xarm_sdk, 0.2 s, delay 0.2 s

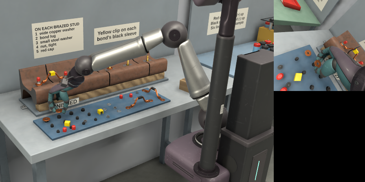R 507 423 847, 0 0 -100, 87 50 1, 23, tips 15 26 124, 24 64 125, 6 65 125, -10 41 61, -22 40 55. Base. Camera -711 1003 1539, 71 -57 -41, -61 -79 4
arm.set_servo_cartesian([506.7, 422.5, 846.5, 179.7, 0.0, 119.9])
arm.set_gripper_position(207)
arm.move_thumb(14.8, 26.3, 124.2)
arm.move_index(24.4, 64.4, 125.2)
arm.move_middle(6.0, 65.0, 125.1)
arm.move_ring(-9.9, 41.1, 61.0)
arm.move_little(-21.6, 40.2, 55.1)
base.move(0.0, 0.0, 0.0)

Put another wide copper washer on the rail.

arm.set_servo_cartesian([529.2, 362.2, 918.9, 179.8, 0.0, 120.0])
arm.set_gripper_position(75)
arm.move_thumb(15.6, 32.5, 123.2)
arm.move_index(23.9, 61.5, 124.5)
arm.move_middle(6.0, 62.9, 124.4)
arm.move_ring(-9.9, 42.0, 59.3)
arm.move_little(-21.5, 40.2, 54.3)
base.move(-0.2, 0.0, 0.0)
